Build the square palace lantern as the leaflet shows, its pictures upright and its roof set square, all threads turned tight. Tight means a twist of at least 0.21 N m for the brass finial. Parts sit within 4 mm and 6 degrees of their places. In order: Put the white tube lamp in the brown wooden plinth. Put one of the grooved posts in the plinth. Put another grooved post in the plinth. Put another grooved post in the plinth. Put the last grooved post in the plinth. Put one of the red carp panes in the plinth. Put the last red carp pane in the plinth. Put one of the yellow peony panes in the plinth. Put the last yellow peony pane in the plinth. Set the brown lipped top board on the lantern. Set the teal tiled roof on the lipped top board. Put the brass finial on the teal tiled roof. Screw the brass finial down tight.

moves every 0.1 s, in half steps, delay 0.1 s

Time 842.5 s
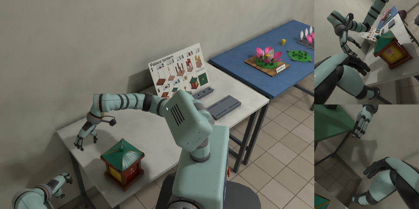C540 R434728452501600500421501439049t513508604i518570606m504571605e498720514 L421735403511594531468533411040t513487604i518435605m504435605e456740336

R494538616502544500500e553522539 L534536567502508500500
R494536616502546500500e550522532 L523524544500506500500
R494538616500546500500 L511510521
R494538616502546500500
R494536614502546500500
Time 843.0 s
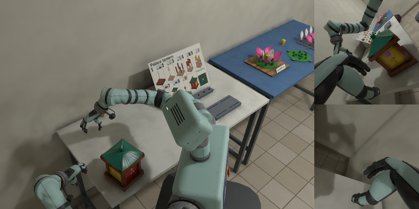C540 R432741488501600499402501483049t513508604i518570606m504571605e514725526 L429745422514594531461534414040t513487604i518435605m504435605e458746347

R492536613502546500500
R492538615502546500500
R491538617501546502500
R493538618501546502500
R492538615502546500500
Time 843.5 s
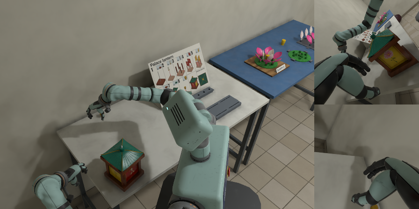C540 R430752521501600499404501526049t513508604i518570606m504571605e523727530 L429745422514594531461534414040t513487604i518435605m504435605e459746347

R492540613502546500500
R493540611502546500500
R493546607502544500500
R493552593504538501500
R495552556504524501500
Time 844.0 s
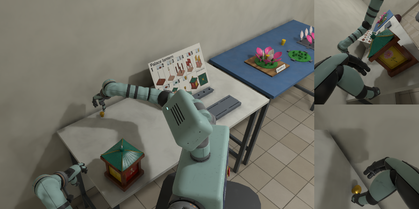C540 R428764553501600498423502564049t513508604i518570606m504571605e519728528 L429745422514594531461534414040t513487604i518435605m504435605e459746347

R498544518
R500524498
hold
hold
R501496496
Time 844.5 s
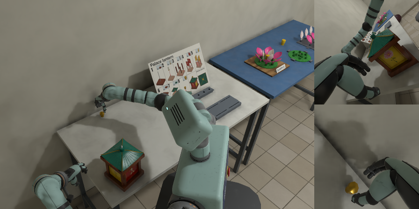C540 R428774561501600500431501572049t513508604i518570606m504571605e516730525 L429745422514594531461534414040t513487604i518435605m504435605e458746347

hold
hold
R501496494
R500496492 L501498496
hold
hold
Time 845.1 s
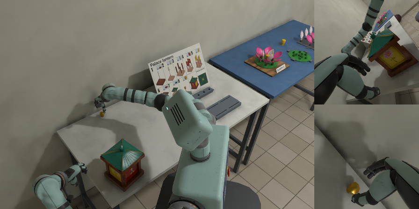C540 R427774560501600500431500572049t513508604i518570606m504571605e516730525 L429745422514594531461534414040t513487604i518435605m504435605e459746347

Rt500502500m500499500
R502500499500494502500t500505500i500496500m500495500
R503504497500488502500t500505500
R503514497500484500500i500496500
R505522497500482500500t500504500
R503526497500488500500t500508499i500496499m500497499
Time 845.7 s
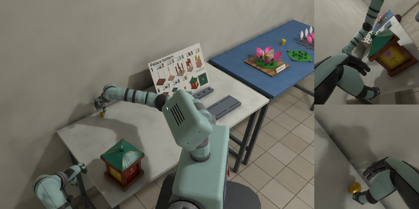C540 R427775560500600500426500568042t513512605i518567606m504566606e517731525 L429745422514594531461534414040t513487604i518435605m504435605e459746347

R502524499t500501500i500499500m500499500
R502514499t500498500
hold
R503496497
hold
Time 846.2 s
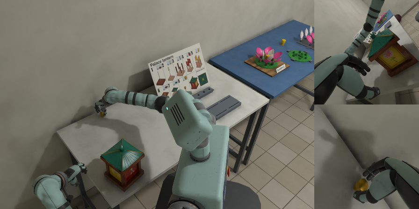C540 R427782560500600499422500562037t513515604i518565606m504565605e517733524 L429745422514594531461534414040t513487604i518435605m504435605e459746347

Rt501506500i500495500m500496500
Rt499504501i501497501m499497501
Rt500507500i501495500m499495499
Rt500507500i501494499m500494499
Rt501508499i500494499m500494498
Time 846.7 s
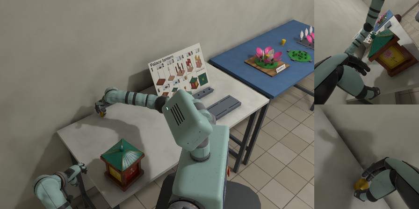C540 R427782560500600500422500562030t513518605i519562606m503562606e517733524 L429745422514594531461534414040t513487604i518435605m504435605e459746347

Rt501507500i500494499m500495499
Rt501509499i499495499m500495499
Rt500509498i499495499m500495498
Rt499510498
hold
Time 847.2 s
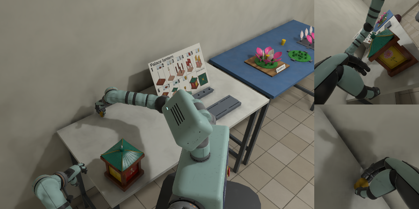C540 R427782560500600500422500562022t513522605i519557605m503557605e517733524 L429745422514594531461534414040t513487604i518435605m504435605e459746347

hold
R502480499
R502460499
R503438497
R503424497
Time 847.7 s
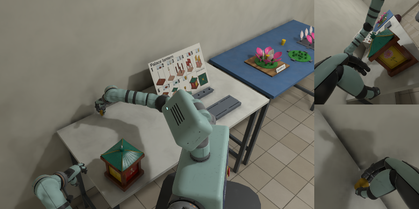C540 R427778560500600500422500562021t512523605i519557605m502557604e518732525 L429745422514594531461534414040t513487604i518435605m504435605e459746347

R502432499
R501452496
R501474496
R502488499
hold
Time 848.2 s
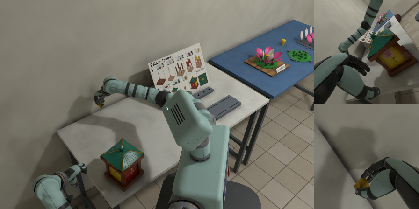C540 R427765560500600500422500562021t512523605i519557605m502557604e518727527 L429745422514594531461534414040t513487604i518435605m504435605e459746347

hold
hold
hold
R501480496
R501462496
R503446497
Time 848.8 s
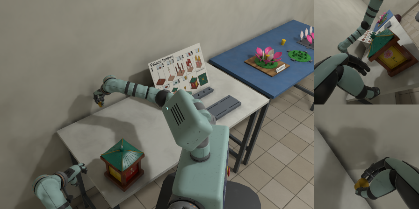C540 R427762560500600500422500562021t512523605i519557605m502557604e518726528 L429745422514594531461534414040t513487604i518435605m504435605e459746347

R502434499
R502430499
R503432497
R503432497
R502432499
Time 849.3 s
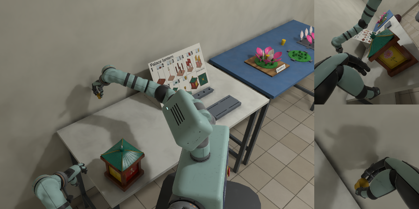C540 R427745560500600500422500562021t512523605i519557605m502557604e517720529 L429745422514594531461534414040t513487604i518435605m504435605e459746347

R503442497
R503456497
R502474499
R502488499
hold
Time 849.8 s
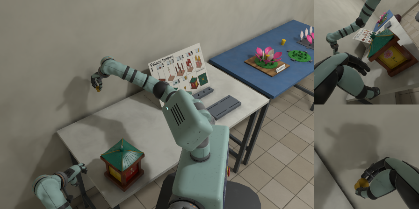C540 R427734560500600500422500562021t512523605i519557605m502557604e515714529 L429745422514594531461534414040t513487604i518435605m504435605e459746347

R503496497
hold
L501496496 B500500499
L499496494500498500500 B499501497
L496496491 B497501495
L495498486502496500500 B496501492
L493496484502496500500 B496501490
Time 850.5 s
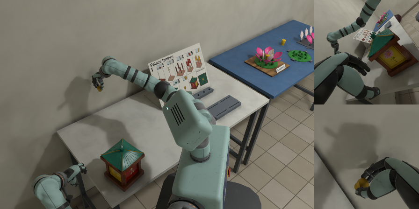C540 R429735560500600500422501563021t512523605i519557605m502557604e516714529 L429745422514594531461534414040t513487604i518435605m504435605e458746346

L491496484500496500500 B495502488
L488498483500494500500 B494502487
L485498478500494500500 B493502485
L485498476500494500500 B492503483
L486496474500492500500 B491503481
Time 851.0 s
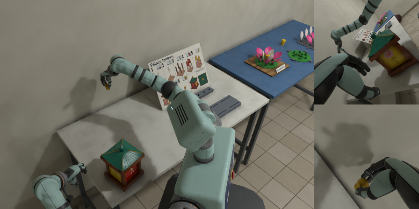C540 R441734565500600500426500567021t512523605i519557605m502557604e525714529 L429745422514594531461534414040t513487604i518435605m504435605e459746346

L484496472500492500500 B491503480
L480496473500492500500 B491503479
L478498472500492500500e500502492 B490503478
L480498471500492500500e502502490 B490504477
L481496469500490500500e501500486 B490504477
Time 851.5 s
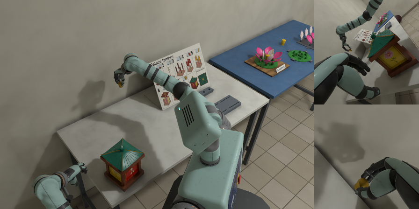C540 R459735570500600500431500573021t512523605i519557605m502557604e539714528 L429745422514594531461534415040t513487604i518435605m504435605e459746347

L479496468500490502500 B489503477
L479498468500490502500 B489503477
L480496471500492500500 B490504477
L478498470500492500500 B490504477
L478500470500492500500 B490503477
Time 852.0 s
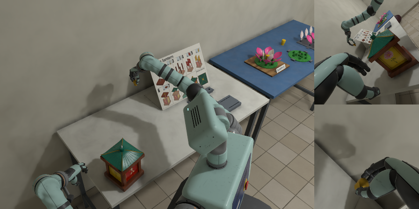C540 R478734574500600500437500578021t512523605i519557605m502557604e555714525 L430745423514594531461534415040t513487604i518435605m504435605e459745347

L480498471500492500500 B490503478
L482496473500492500500 B491503480
L483496476500492500500 B491503481
L483498477500492500500 B492503482
L485498478500494500500 B493503484
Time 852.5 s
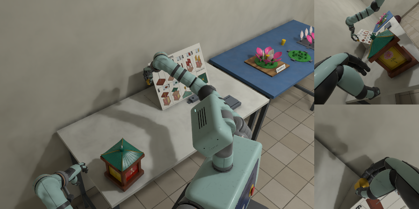C540 R498734577500600500445500583021t512523605i519557605m502557604e570714521 L430745423514594531461534415040t513487604i518435605m504435605e459745346

L486498480500494500500 B493502485
L488496483 B494502487
L493496486500496502500 B495502489
L494498488 B496501491
L494498490500498500500 B497501493
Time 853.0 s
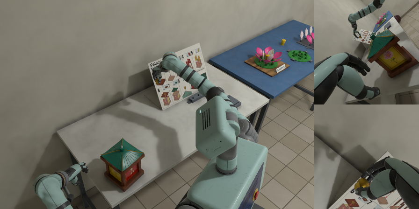C540 R510734578500600500449500586021t512523605i519557605m502557604e579714518 L430745423514594531460534415040t513487604i518435605m504435605e459744346

L497496493500498500500 B498501496
L499496496
hold
hold
R502492499
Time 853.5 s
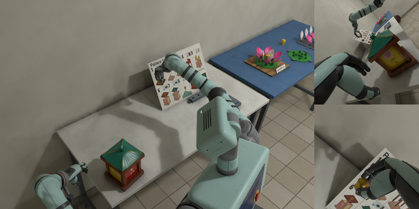C540 R512734578500600500450500586021t512523605i519557605m502557604e582714517 L430745423514594531460534415040t513487604i518435605m504435605e459744346

R503476497
R500456490500496500500
R490438463500478500500
R482430438500460500500
R477432423500450500500
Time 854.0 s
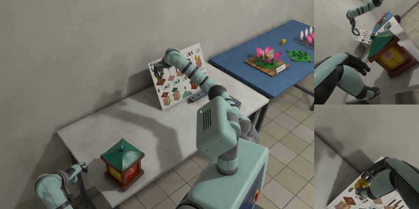C540 R510724573500600500440500580021t512523605i519557605m502557604e581711518 L430745423514594531460534415040t513487604i518435605m504435605e459744346

R476436418498446501500
R474440418498444501500
R474442418498444500500
R474444418498446500500
R474446416498446500500
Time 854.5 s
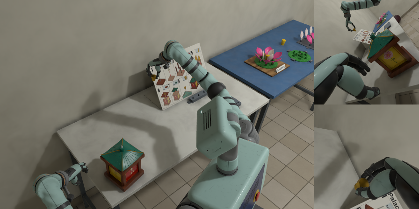C540 R503709551500600499409500541021t512523605i519557605m502557604e580706518 L430745423514594531460534415040t513487604i518435605m504435605e459744346

R474450418498446500500
R474454418498446500500
R474462418498444500500
R474470416498444500500
R474476418498446500500
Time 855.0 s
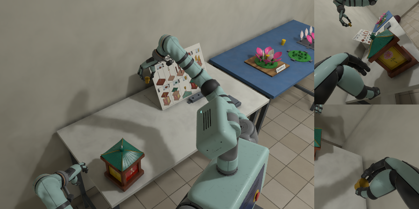C540 R496698532501600499400501496021t512523605i519557605m502557604e571700516 L430745423514594531460534415040t513487604i518435605m504435605e459744346

R474482418498446500500
R474490416498446500500
R474496418498446500500
R476502418498446500500e443502470
R476510418498446500500
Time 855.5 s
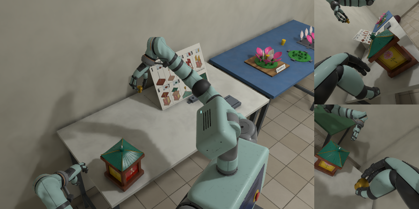C540 R487695507502600499418501443021t512523605i519557605m502557604e559697511 L430745423514594531460534415040t513487604i518435605m504435605e459744346

R474516418498446500500
R475522420500446498500
R475528420500446498500
R476532418498446500500
R478536419498448500500
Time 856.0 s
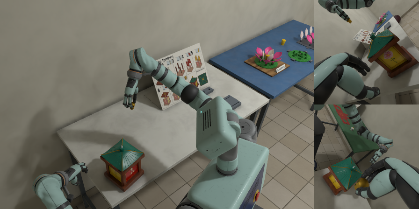C540 R479702485504600500458502409021t512523605i519557605m502557604e545698502 L430745423514594531460534415040t513487604i518435605m504435605e459744346

R477538421500448500500
R475538420500446500500
R477542421500448500500e455492444
R478550425500452500500e458494443
R480556436500458500500e458518433
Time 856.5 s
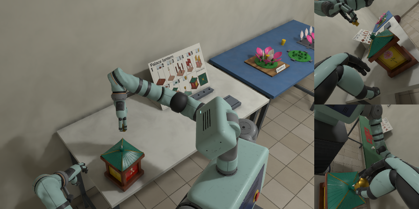C540 R472712465504600502503501400021t512523605i519557605m502557604e532699488 L430745423514594531460534415040t513487604i518435605m504435605e459744346

R491552461500474500500e474530455
R501544486500490500500e495528486
R506524501e500516498
Re500504498
hold
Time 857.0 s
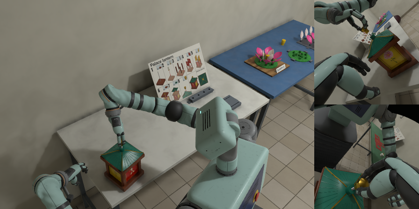C540 R469726457504600502524501403021t512523605i519557605m502557604e527704480 L430745423514594531460534415040t513487604i518435605m504435605e459744346

hold
hold
hold
R506496501
R509498504
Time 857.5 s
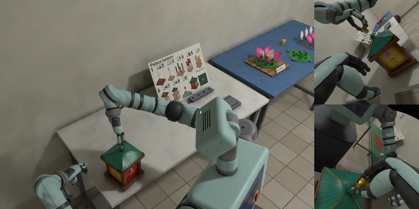C540 R469725456504600502524501403021t512523605i519557605m502557604e527704481 L430745423514594531460534415040t513487604i518435605m504435605e459744346

R509498504
hold
hold
R502500499501500502500
R503502497501500504500
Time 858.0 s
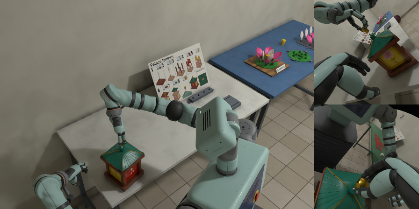C540 R469726457504600502524502403021t512523605i519557605m502557604e528705481 L430745423514594531460534415040t513487604i518435605m504435605e459744346

R504504499501500504500e501502502
R504502499501500504500e503498505
R504500499501500502500
hold
hold
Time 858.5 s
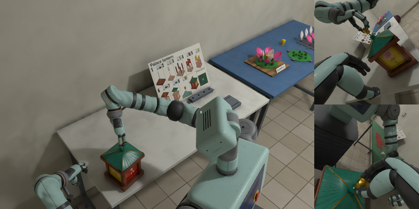C540 R469727457501600504524504403021t512523605i519557605m502557604e529706483 L430745423514594531460534415040t513487604i518435605m504435605e459744346

R502506500
R502514500499500498500
R504510501
hold
hold
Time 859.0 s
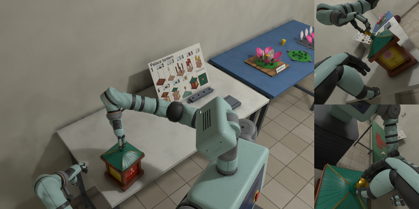C540 R469729457502600503524503403021t512523605i519557605m502557604e528707482 L430745423514594531460534415040t513487604i518435605m504435605e459744346

hold
hold
R505498497500548500500
R505498497502598500500
R504498499500616502500
R502498499497618503500e551550547
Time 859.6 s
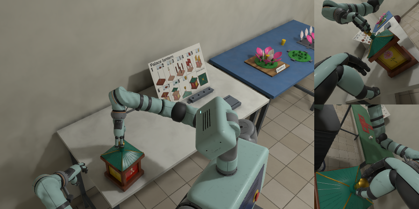C540 R469730456504600504487504401021t512522605i519556605m503557604e533713489 L430745423514594531460534415040t513487604i518435605m504435605e459744346

R500498498500616502500
R500498498500616502500e533508532
R500498498498616501500
R500498498498616501500e503468513
R500498498498616501500
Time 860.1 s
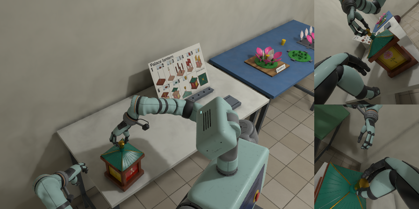C540 R469730456504600498402504479021t511522605i519556605m503557604e544718499 L430745423514594531460534415040t513487604i518435605m504435605e459744346

R499498498500616502500
R498498500500616500500
R500498500500616500500
R500498500500616500500
R500498502500608498500e459388419
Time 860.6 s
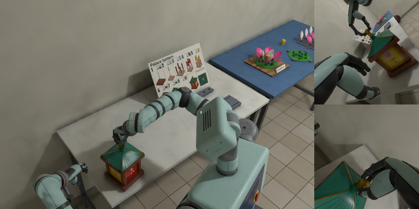C540 R468730456500600496437503578021t510523605i519556605m502557604e537696494 L430745423514594531460534415040t513487604i518435605m504435605e458744346

R501496502500568500500
R504494501500526500500
hold
hold
R504496501500498500500t501507499i500497500m500496499
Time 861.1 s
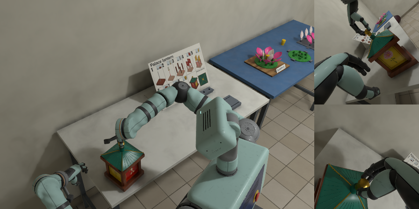C540 R468730456498600496474503597021t510522605i519556605m502557604e532680483 L430745423514594531460534415040t513487604i518435605m504435605e459744346

R502496499500494500500t500503500i500499500m500499500
R502496499500488500500t500499500i500501500m500501500
R504498501500474500500i500501500m500501500
R504498499500440498500t500498500i500502500m500502500
R504498499500406498500t500498500i500503500m500503500
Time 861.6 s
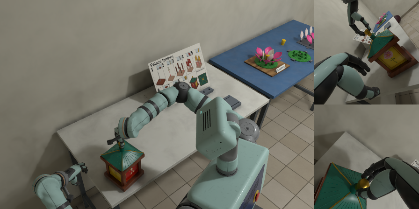C540 R468730456499600496463503593024t511521606i519557606m502559604e533682486 L430745423514594531460534415040t513487604i518435605m504435605e459744346

R506498501502390500500t500493499i500506500m500506500
R506498501501388502500t501494499i499504500m501506500
R506498501501388502500t502496499m501503500
R504498501501386502500t502499500m501500501e530586519
R504498501500386502500t501501500m501497501
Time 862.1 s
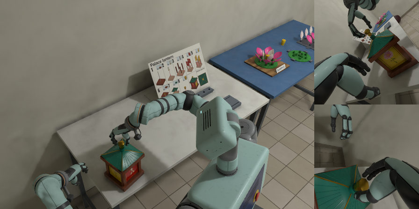C540 R468730456503600499401503510036t512515605i518562606m503565605e543706500 L430745423514594531460534415040t513487604i518435605m504435605e459744346

R504500501500388500500
R503500503500388502500e484532480
R503498503500388502500
R504498501501388502500
R504498499501388502500
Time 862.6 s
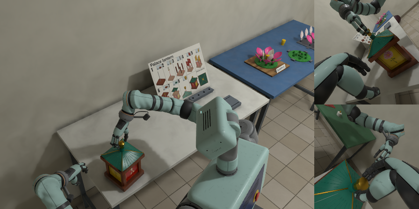C540 R469730457501600501444502417034t512516605i518562606m504562606e543717498 L430745423514594531460534415040t513487604i518435605m504435605e459744346

R504498501500388500500e439460436
R502496500500396500500
R502496499501436502500
R504496501502478500500
hold
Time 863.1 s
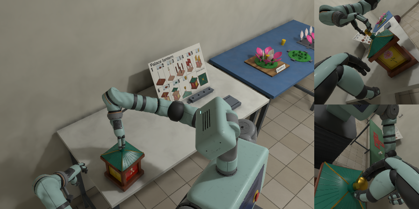C540 R468730456499600500523500403033t512516605i518562606m504562606e530708485 L430745422514594531460534415040t513487604i518435605m504435605e459744346

R504498501502500500500
hold
hold
R504496499
hold
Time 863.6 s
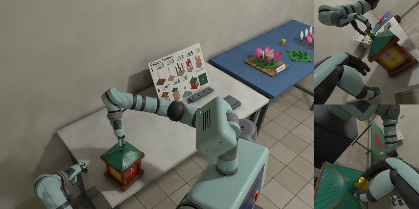C540 R468730456499600500523500403033t512516605i518562606m504562606e529707484 L430745423514594531460534415040t513487604i518435605m504435605e459744346

Rt500506500i500493500m500494500
Rt500512500i500489500m500488500
Rt500504499i500497499m500498499
Rt501507498i500495498m500499499
Rt501511497i499493497m500499498
